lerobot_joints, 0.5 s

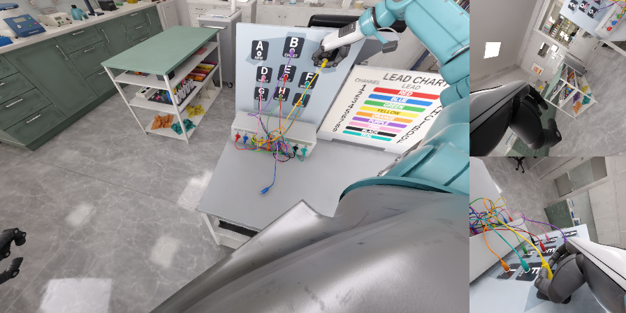R joints 4 90 20 72 107 -70 -72, 447 -636 359, 30 -32 -90, 73 69 0, 0, tips 24 37 105, 18 58 108, 7 46 62. L joints -9 21 29 128 63 -61 -45, 428 340 182, 55 -6 -83, -71 50 -50, 13, tips 18 -27 107, 17 -67 108, 7 -43 74. Torso joints 349. Base. Head -33 52. Camera 116 -39 598, 52 -34 -79, -55 -84 0
{"right_j1.pos": 3.9, "right_j2.pos": 90.0, "right_j3.pos": 20.3, "right_j4.pos": 71.7, "right_j5.pos": 107.2, "right_j6.pos": -70.1, "right_j7.pos": -71.9, "right_grip.pos": 0, "right_thumb_x.pos": 24.3, "right_thumb_y.pos": 37.1, "right_thumb_z.pos": 105.4, "right_index_x.pos": 18.3, "right_index_y.pos": 58.0, "right_index_z.pos": 107.6, "right_middle_x.pos": 6.6, "right_middle_y.pos": 45.6, "right_middle_z.pos": 62.4, "left_j1.pos": -8.9, "left_j2.pos": 20.5, "left_j3.pos": 29.1, "left_j4.pos": 128.0, "left_j5.pos": 63.3, "left_j6.pos": -60.8, "left_j7.pos": -45.4, "left_grip.pos": 13, "left_thumb_x.pos": 17.9, "left_thumb_y.pos": -27.4, "left_thumb_z.pos": 106.7, "left_index_x.pos": 17.2, "left_index_y.pos": -66.8, "left_index_z.pos": 107.8, "left_middle_x.pos": 6.7, "left_middle_y.pos": -43.2, "left_middle_z.pos": 73.6, "t1.pos": 348.5, "forward.pos": 0.0, "left.pos": 0.0, "turn_left.pos": 0.0, "pan.pos": -33.3, "tilt.pos": 52.0}

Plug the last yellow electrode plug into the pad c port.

{"right_j1.pos": 5.0, "right_j2.pos": 89.5, "right_j3.pos": 21.2, "right_j4.pos": 72.6, "right_j5.pos": 106.1, "right_j6.pos": -74.1, "right_j7.pos": -66.2, "right_grip.pos": 0, "right_thumb_x.pos": 20.9, "right_thumb_y.pos": 53.8, "right_thumb_z.pos": 95.0, "right_index_x.pos": 22.4, "right_index_y.pos": 39.7, "right_index_z.pos": 96.2, "right_middle_x.pos": 6.6, "right_middle_y.pos": 45.6, "right_middle_z.pos": 62.5, "left_j1.pos": -8.9, "left_j2.pos": 20.5, "left_j3.pos": 29.1, "left_j4.pos": 128.0, "left_j5.pos": 63.4, "left_j6.pos": -60.7, "left_j7.pos": -45.4, "left_grip.pos": 13, "left_thumb_x.pos": 17.8, "left_thumb_y.pos": -27.5, "left_thumb_z.pos": 106.7, "left_index_x.pos": 17.0, "left_index_y.pos": -66.6, "left_index_z.pos": 107.8, "left_middle_x.pos": 6.7, "left_middle_y.pos": -43.2, "left_middle_z.pos": 73.7, "t1.pos": 348.6, "forward.pos": 0.2, "left.pos": -0.4, "turn_left.pos": 0.0, "pan.pos": -33.2, "tilt.pos": 52.0}
